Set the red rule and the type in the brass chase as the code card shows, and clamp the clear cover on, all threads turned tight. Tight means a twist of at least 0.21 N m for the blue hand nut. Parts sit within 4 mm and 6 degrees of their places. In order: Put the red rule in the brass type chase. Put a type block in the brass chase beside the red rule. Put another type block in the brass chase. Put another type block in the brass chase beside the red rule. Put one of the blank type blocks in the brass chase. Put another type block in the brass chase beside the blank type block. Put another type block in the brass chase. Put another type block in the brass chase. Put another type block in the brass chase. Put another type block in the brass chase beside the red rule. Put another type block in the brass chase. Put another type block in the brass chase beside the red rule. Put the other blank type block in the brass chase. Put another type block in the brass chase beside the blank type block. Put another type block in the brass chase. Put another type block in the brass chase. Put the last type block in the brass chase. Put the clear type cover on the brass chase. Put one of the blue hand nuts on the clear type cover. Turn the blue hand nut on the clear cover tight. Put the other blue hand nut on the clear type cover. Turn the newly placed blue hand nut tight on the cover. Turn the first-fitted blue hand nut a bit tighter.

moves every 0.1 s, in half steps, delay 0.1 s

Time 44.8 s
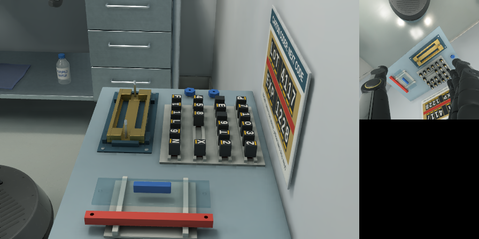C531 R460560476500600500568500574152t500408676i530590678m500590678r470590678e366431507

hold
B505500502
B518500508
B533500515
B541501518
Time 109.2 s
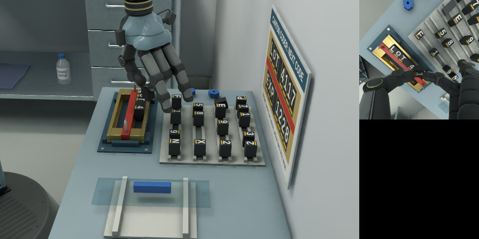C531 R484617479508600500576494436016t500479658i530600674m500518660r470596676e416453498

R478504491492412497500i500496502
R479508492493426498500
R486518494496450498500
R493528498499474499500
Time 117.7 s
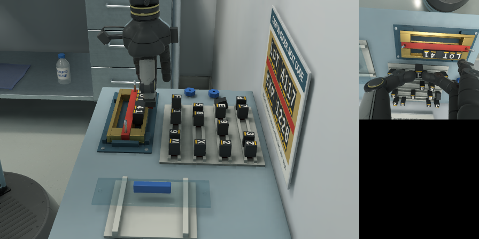C531 R485617472505600499501501600013t500480658i530601674m500516660r470595676e404463464

R484530498t500506497i500496502
R497520500i500494503
R499508499500500503500
hold
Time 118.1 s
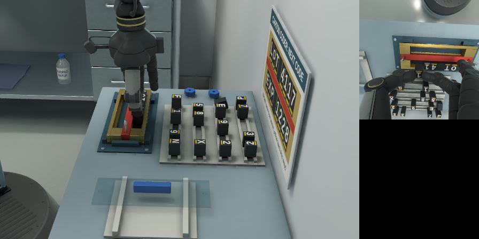C531 R480623471504600499502501600012t500480658i530599675m500516660r470594676e405464463

hold
hold
R501504501t500504498i500498500m500494498
R501508501i500500499m500495498r500502499
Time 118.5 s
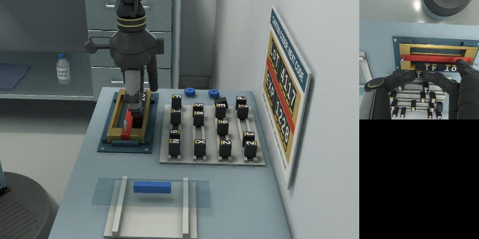C531 R480623471503600499502501600012t500481658i530596676m500516660r470594676e405464463

R501512501t500503498i500503498m500496498r500504498
R501512501i500507497m500496498r500507497
R501510501i500508496m500497499r500508496
R500510500t500502499i500508496r500508496
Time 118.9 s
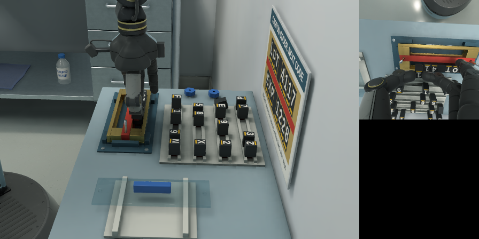C531 R480625471503600499502501600012t500481658i530598674m500516660r470598675e406466463

R500512500i500507496r500507496
R500512500i500506497r500506496
R500510500i500505498r500505497
R501506499i500504498
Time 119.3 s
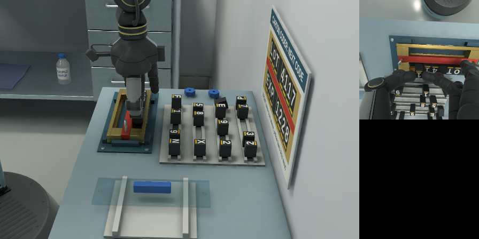C531 R480628471503600499502501600013t500481658i530606670m500516660r470606670e408467463

R501504499r500503498
R499504499500500494500i500501499
R496508498500500489500
R493508498500500486500i500501499r500501499
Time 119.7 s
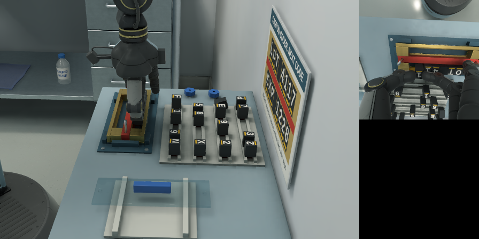C531 R480629471505600499502500600013t500481658i530610668m500516660r470610668e408468463

R493506501503500486500
R497506503504500490500
R497506506504500496500
hold
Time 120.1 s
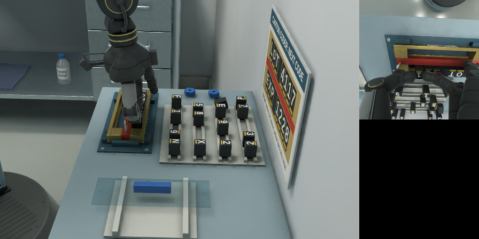C531 R479631471513599501502499600012t500481658i530611667m500516660r470611667e406466463

R500502503
hold
R500500500501500501500
hold
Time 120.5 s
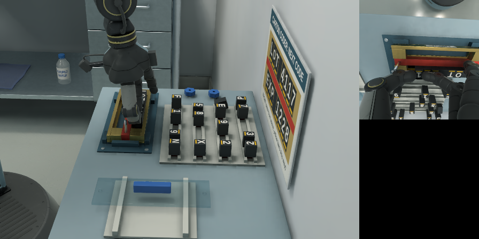C531 R479631472514599502502498600012t500481658i530611667m500516660r470611667e406467462

hold
Rt500501499r500501500
R500498500t500501500m500499500
R500496500t500499500m500501500r500499500
R500490500r500499500
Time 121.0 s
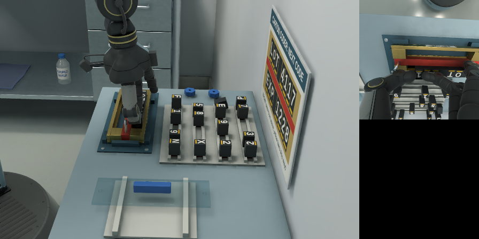C531 R479631472513599503502497600013t500481658i530611667m500516660r470612667e406467461

R503470500t500498500m500502500
R513450502i500505497m500503500r500506496
R551450510499498499500i500509493r500508494
R594466520i500510492r500509494
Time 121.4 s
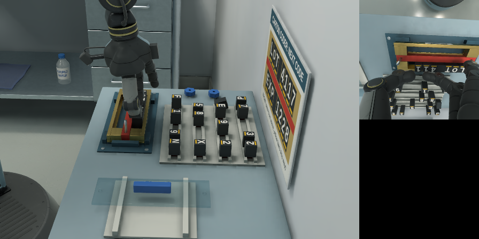C531 R480625472513599502502497600016t500479658i530612667m500518661r470612666e403464462

R622486527499498499500i500508493r500507495
R628496527499498499500i500506495r500506496e563556511
R627500525499496499500r500504497
R627502525
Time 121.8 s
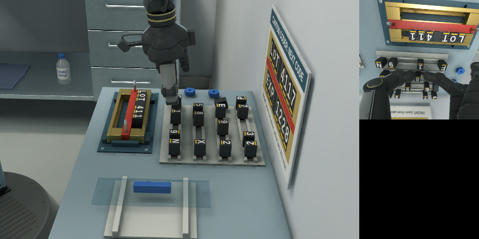C531 R503621477514599502500498600018t500479658i530622658m500520661r470622659e412471464

R628502527497498497500r500501499
R623502527496498496500
R608506524
R587514516497498497500
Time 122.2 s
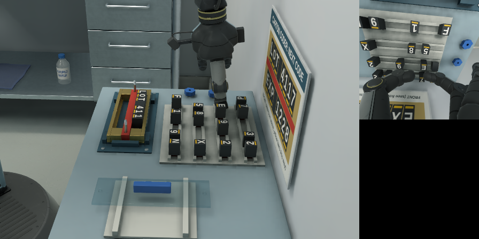C531 R530621482514599501498499600018t500479658i530624657m500520661r470624658e426485469

R554524510r500502498
R523530503
R506522500
Rr500503497
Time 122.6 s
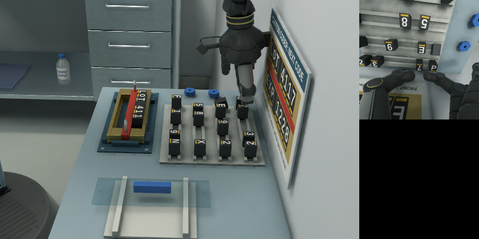C531 R542625485515599501497500600018t500479658i530624657m500520661r470623659e435496473

hold
R497498500
R497500500500498500500
R500510500500488500500
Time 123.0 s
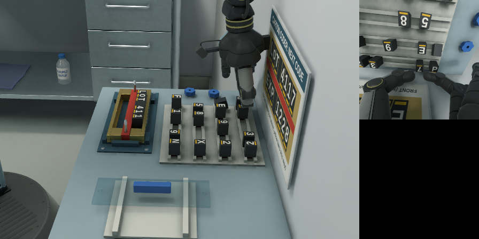C531 R543626485515599500497500600018t500479658i530624657m500520661r470622659e435496473

R500520500500478500500
R500524500500482500500
R499522501
R500514503
